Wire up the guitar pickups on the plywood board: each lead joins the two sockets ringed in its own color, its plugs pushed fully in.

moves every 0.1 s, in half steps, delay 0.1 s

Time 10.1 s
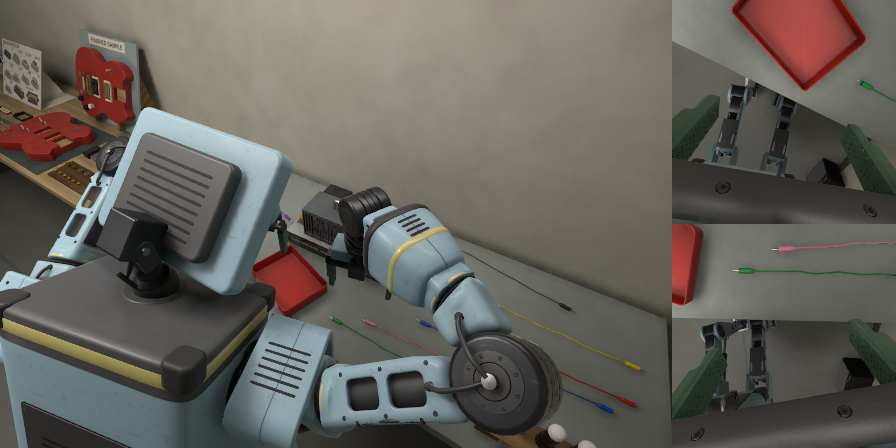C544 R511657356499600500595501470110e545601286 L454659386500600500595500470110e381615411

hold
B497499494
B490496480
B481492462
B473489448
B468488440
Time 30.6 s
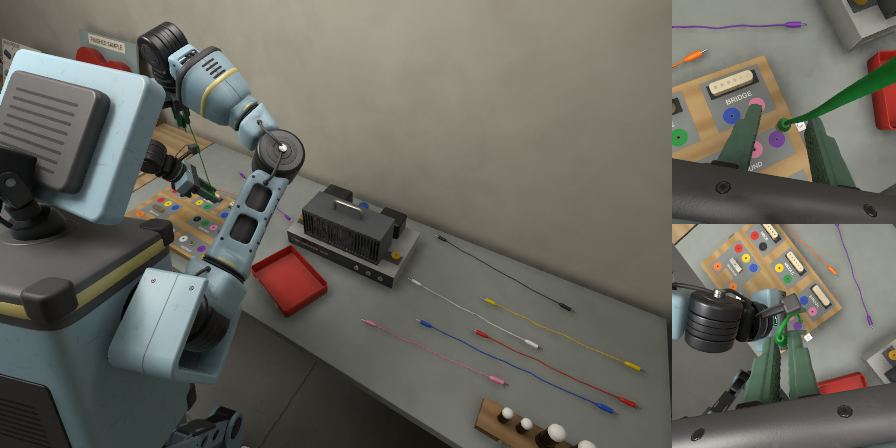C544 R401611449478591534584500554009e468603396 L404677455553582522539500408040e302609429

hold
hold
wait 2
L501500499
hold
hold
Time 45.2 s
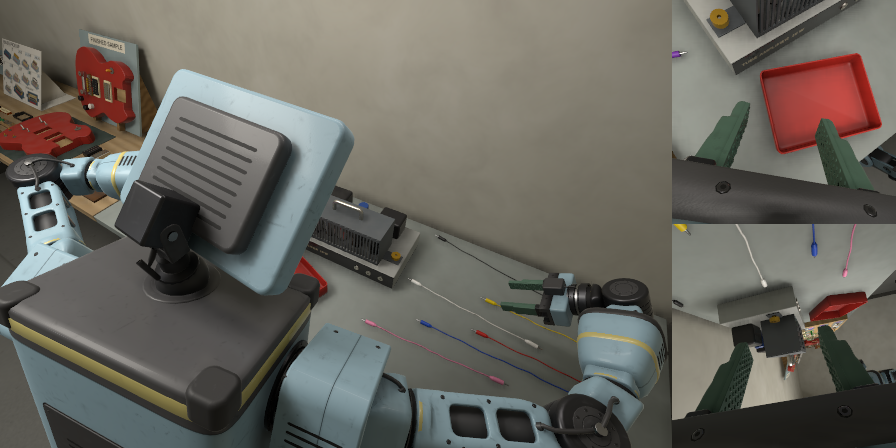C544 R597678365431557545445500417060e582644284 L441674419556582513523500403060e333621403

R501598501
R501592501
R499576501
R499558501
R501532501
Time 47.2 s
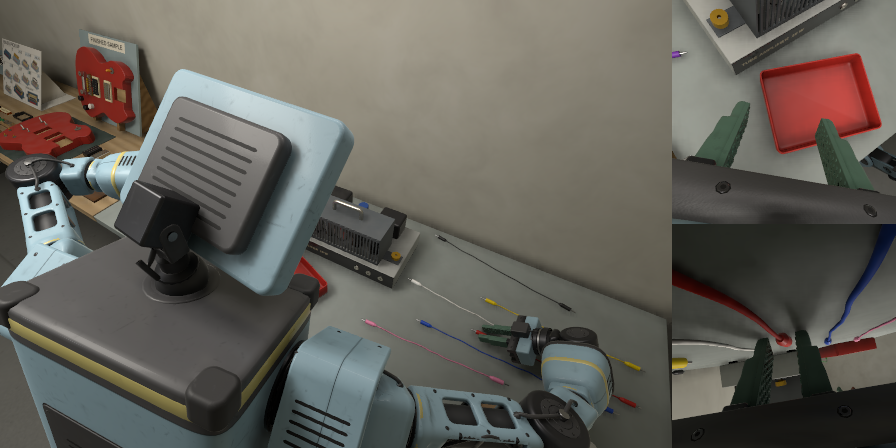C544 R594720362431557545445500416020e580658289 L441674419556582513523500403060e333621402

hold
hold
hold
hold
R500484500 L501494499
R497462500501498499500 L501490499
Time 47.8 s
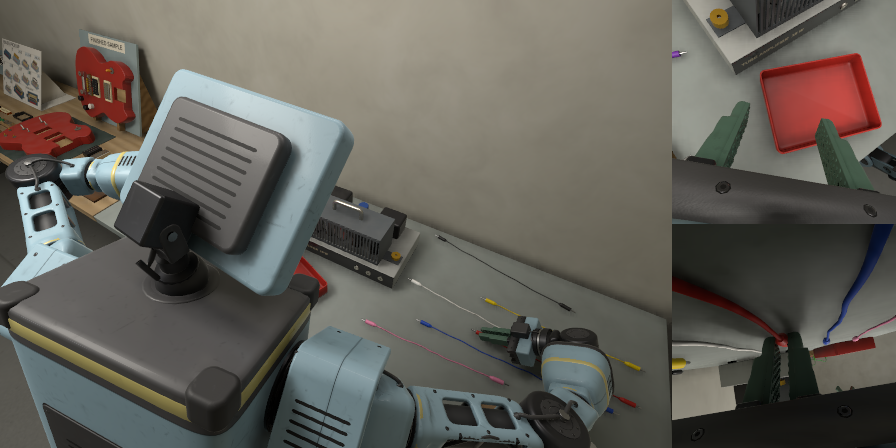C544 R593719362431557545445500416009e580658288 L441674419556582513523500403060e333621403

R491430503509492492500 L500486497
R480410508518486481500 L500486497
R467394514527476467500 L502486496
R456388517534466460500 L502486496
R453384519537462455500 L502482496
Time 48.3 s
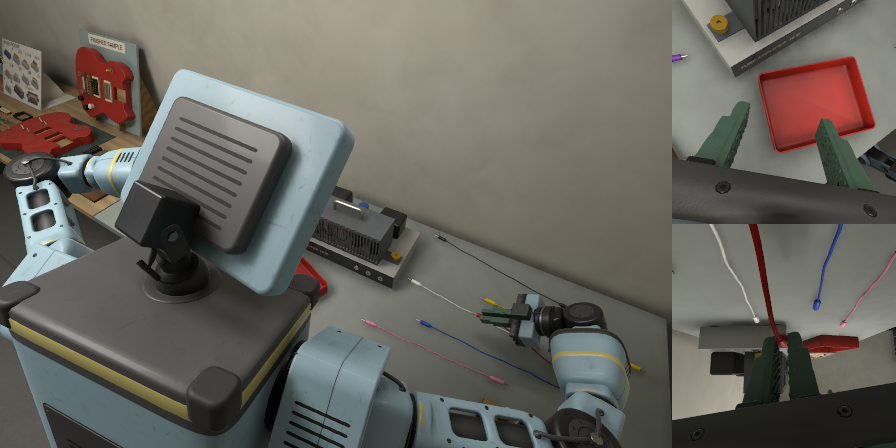C544 R588698364436562545460522411009e581648279 L441670418556582513523500403060e333620402

R451382521537460455500 L502480496
R453384519536458456500 L502480493
R454384521533456456500 L502478493
R454386521530456456500e505486520 L503476494
R452386522530454456500 L503476494
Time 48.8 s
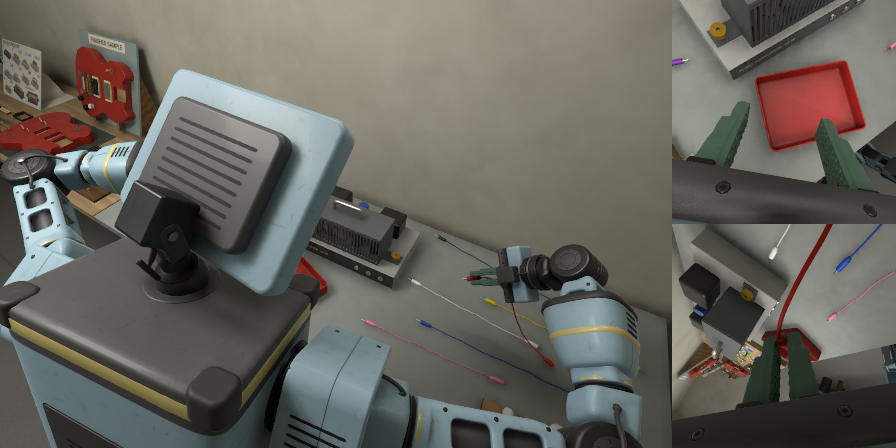C544 R576666371447573543512557419009e582638273 L442664417556582513523500403060e333618402

R450386522528454457500 L503474494
R447390525527454459500 L503472492
R440398529524454458500 L503472492
R431404534523454460500e502496558 L503472494e503482497
R421412541520456463500e492470606 L503472494
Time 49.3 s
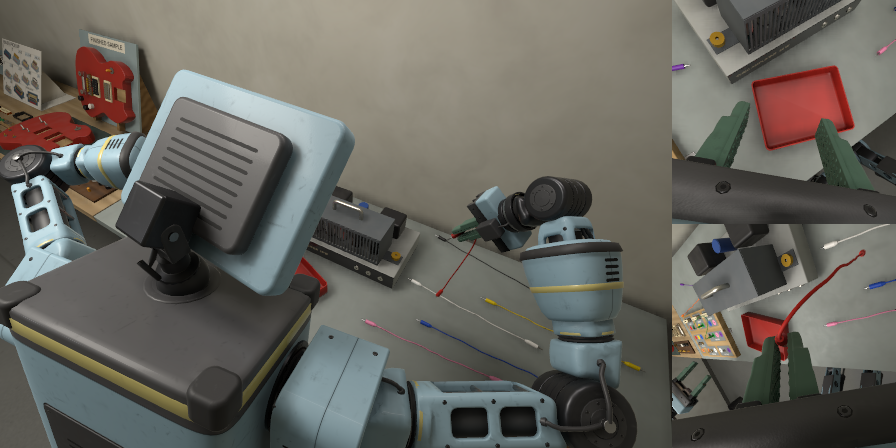C544 R561636378459581542565558451009e584636289 L443657415556582513523500403060e334615402

R412420546514458465500 L502474493
R403434552512462469500e473458615 L502476493
R398442551512466472500e468444592 L502474496
R393452553511468474500e460436586 L502474493
R392458554511468476500e452432583 L502476493
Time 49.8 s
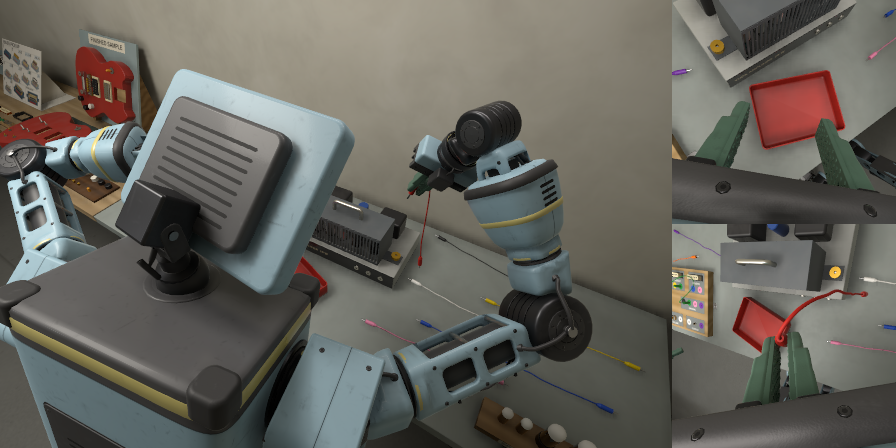C544 R536617392470587540592538487009e578625318 L443650414556582513523500403060e335611401

R390460555509470478500e443434580 L503478494
R392462557508470479500e437426570 L502482496
R389460557506470478500e424428571 L502482496
R390460555506470478500e412438573 L500482494
R392460554508470479500e404446567 L502484496e500488497
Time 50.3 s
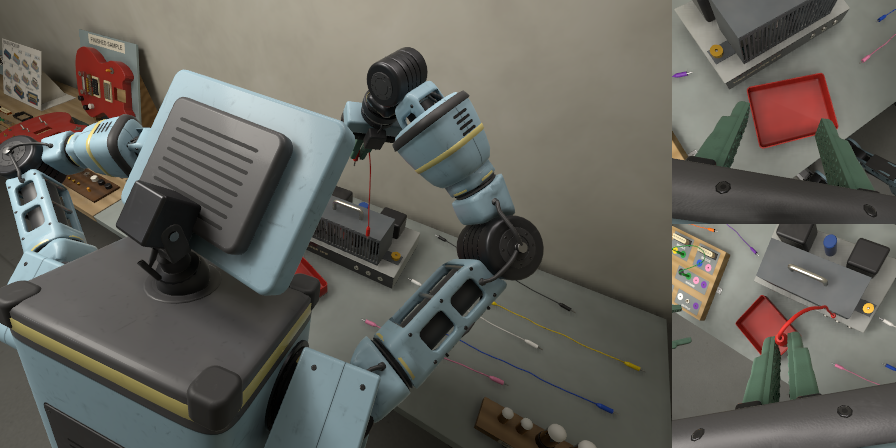C544 R506606407478590538597517517009e562606339 L444644412556582513523500403060e336609401

R398464554506470480500e399450559 L503490497e501498501
R412472546505474482500e406458546 L503490497e504500502
R429470536506480486500 L500484497
R461484520503490492500 L500492497
hold
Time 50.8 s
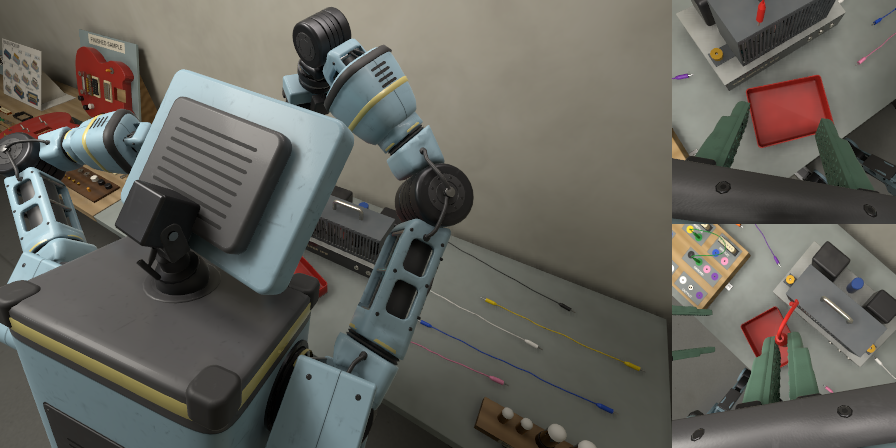C544 R483597419484591537592500539009e537593353 L444641411556582513523500403060e336607401

R503500500 L503500500
hold
hold
hold
hold
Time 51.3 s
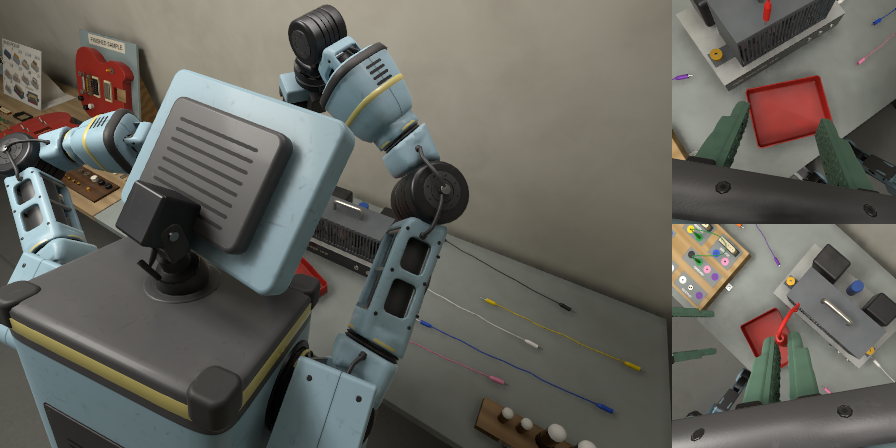C544 R483597419485591538592499539009e535592354 L444641411556582513523500403060e336607401

R500500500
B500502500
B501504501
B501507502
B502510502
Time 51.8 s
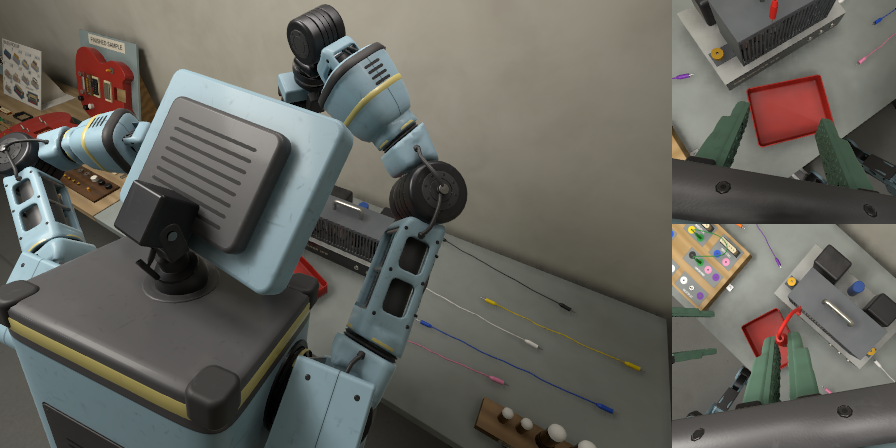C544 R482597420484591538592499539009e534592355 L444641411556582513523500403060e336607401

B502513502
B503515503
B503518504
B504521505
B504524505
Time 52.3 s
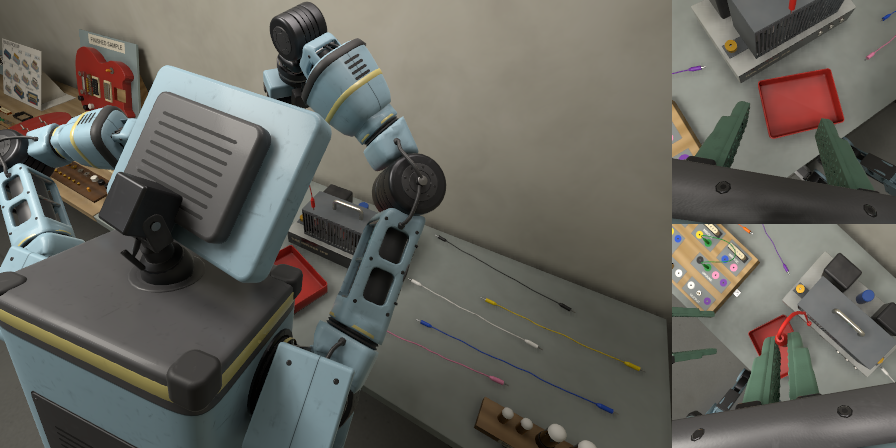C544 R473597425484591537591499540009e527592359 L435641416556582514524500403060e328607404

B504526506
B505528506
B505530506
B505531506
B506533507
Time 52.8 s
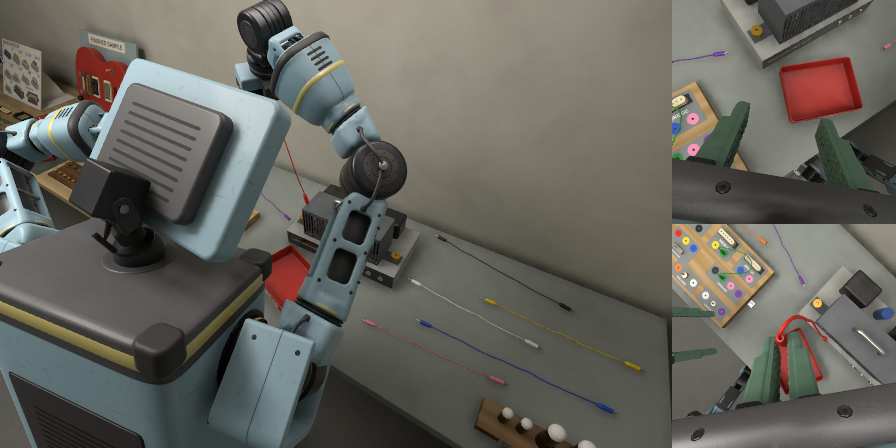C544 R457597433483591537591499542009e513592369 L419641424555582515527500404060e314607409

B506535508
B506536508
B506537508
B507539508
B507539508
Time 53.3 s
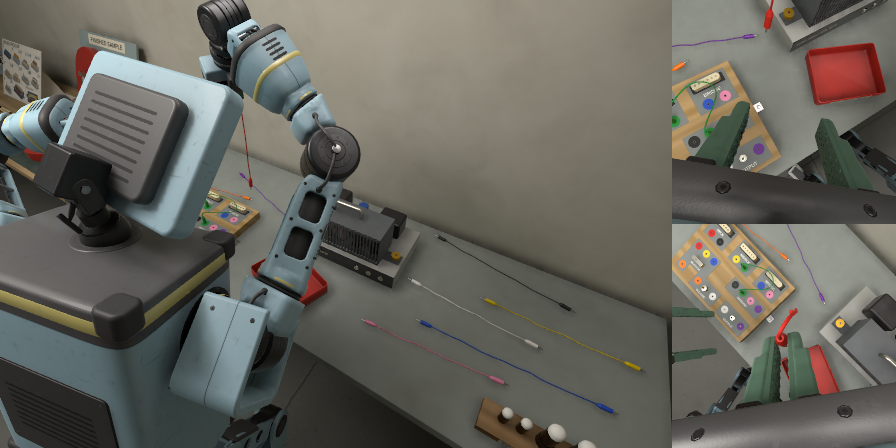C544 R437597444482591537589499545009e495592381 L399641433555582517529500404060e294607415

B507540509
B506540509
B506540508
B507539508
B507539509
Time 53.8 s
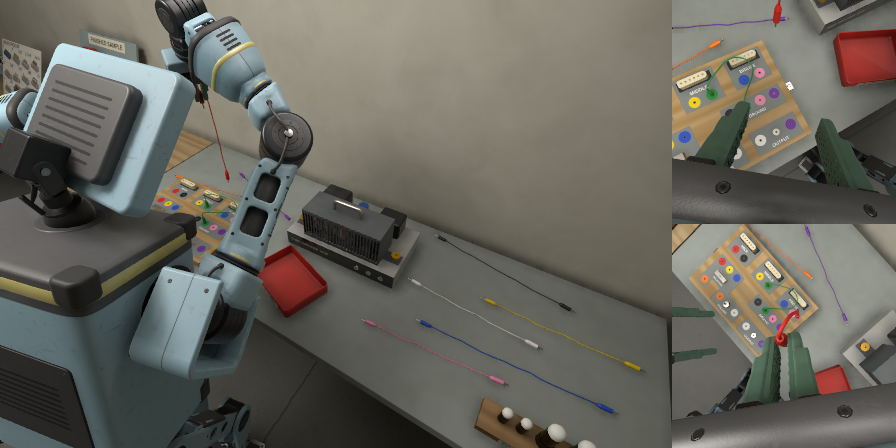C544 R413597455481591536588499548009e474592394 L376641443554582519532500405060e272607422

B507539509
B506538508
B506537507
B506536507
B506534507
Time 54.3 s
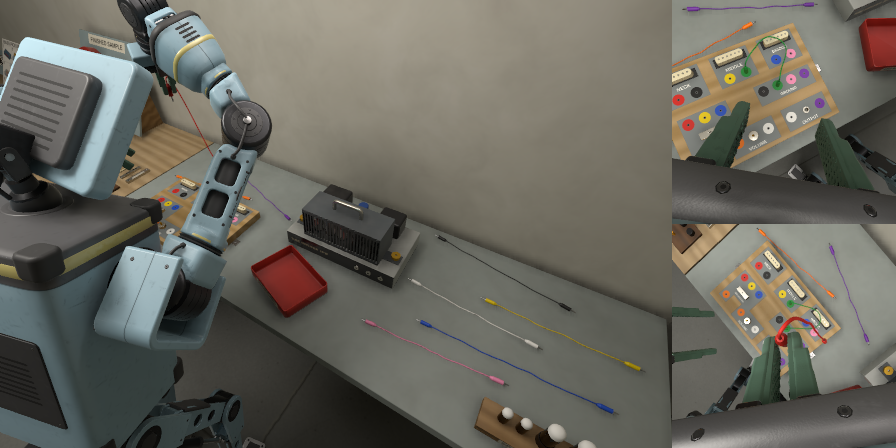C544 R390597465480591535586499551009e453592406 L354641452554582520535500406060e250607427

B506532507
B505531507
B505529507
B504526506
B504524505
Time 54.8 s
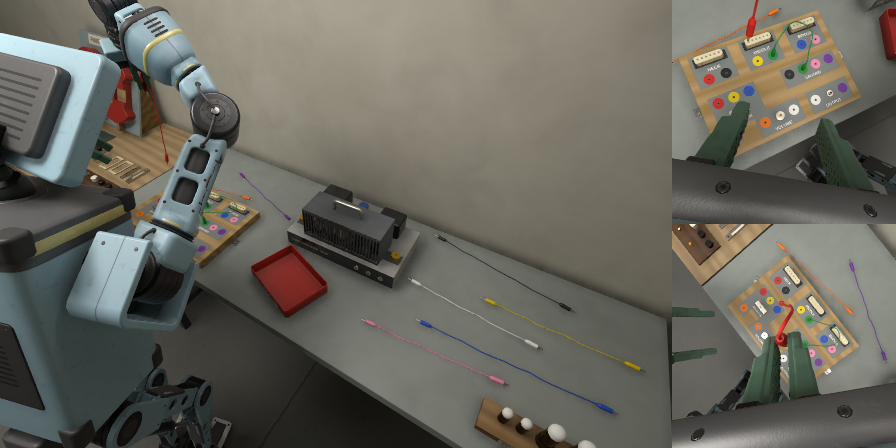C544 R372597473479591535585499553009e435592415 L335641459553582522538500407060e232607432

B504522504
B504519504
B503516504
B502514503
B502511502
